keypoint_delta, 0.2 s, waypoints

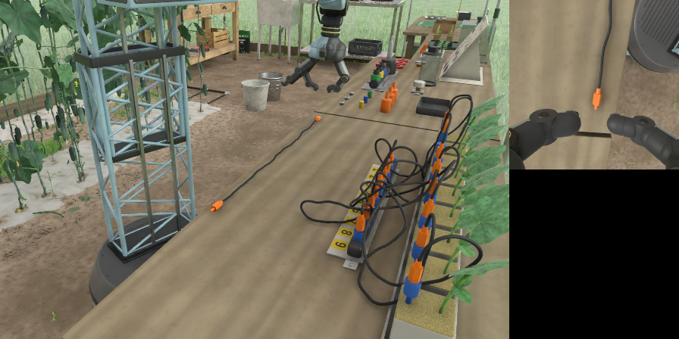R 231 380 1340, -6 100 -2, -92 -4 39, 27, tips 0 -26 158, 30 125 157, 0 24 160, -30 120 161. Base. Camera 495, 0 45 89, 100 -1 0

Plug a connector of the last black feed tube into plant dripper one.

R496538520505501506500500516t500500501i500500500m500500500r500504496 B500500500
